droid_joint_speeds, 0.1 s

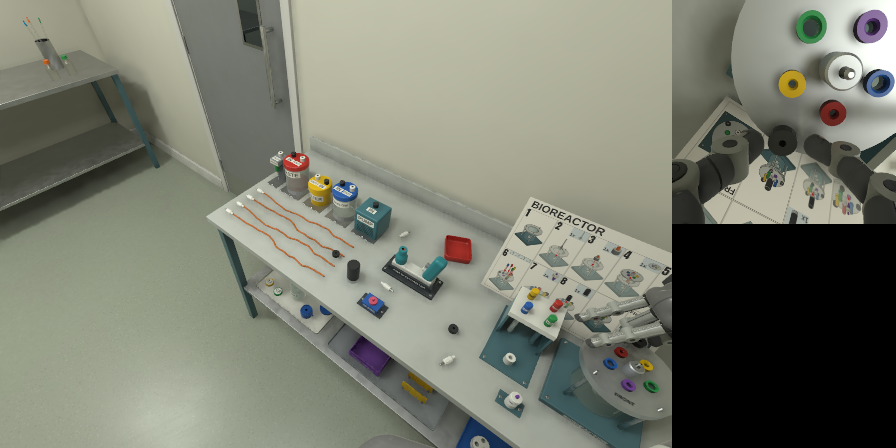R joints 62 42 32 91 -44 64 -138, 526 -380 180, -1 0 -100, -17 98 0, 34, tips 0 -29 176, 30 125 157, 0 28 178, -30 125 157. Torso joints 787. Base. Camera 18 179 878, 67 20 -72, 28 -96 0

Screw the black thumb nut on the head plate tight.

[0.08, 0.05, 0.15, 0.02, -0.18, 0.02, -1.02, 0.78, 0.000, 0.000, 0.000, 0.000, 0.000, 0.000, 0.000, 0.000, 0.000, 0.000, 0.000, 0.000, 0.001, 0.000, 0.000, 0.00]
